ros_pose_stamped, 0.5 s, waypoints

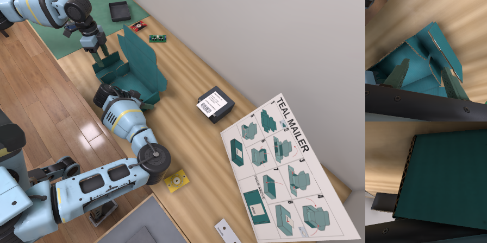R 558 -124 29, 63 -29 -72, 12 95 -27, 27. L 559 135 126, -3 -20 -98, 82 56 -14, 63. Base. Camera 294 -505 769, 37 26 -89, 65 -76 5
right_pose: {position: {x: 0.5580, y: -0.1244, z: 0.0294}, orientation: {x: 0.009, y: 0.928, z: -0.151, w: 0.340}}
right_gripper: {position: 0.0274}
left_pose: {position: {x: 0.5592, y: 0.1354, z: 0.1263}, orientation: {x: 0.461, y: 0.881, z: -0.097, w: 0.031}}
left_gripper: {position: 0.0631}
base: {forward: 0.0000, left: 0.0000, turn_left: 0.000}

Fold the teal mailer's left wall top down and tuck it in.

right_pose: {position: {x: 0.5612, y: -0.1278, z: 0.0176}, orientation: {x: 0.014, y: 0.924, z: -0.161, w: 0.347}}
right_gripper: {position: 0.0269}
left_pose: {position: {x: 0.5833, y: 0.1604, z: 0.1164}, orientation: {x: 0.111, y: 0.979, z: -0.169, w: 0.034}}
left_gripper: {position: 0.0687}
base: {forward: -0.0002, left: 0.0001, turn_left: 0.000}
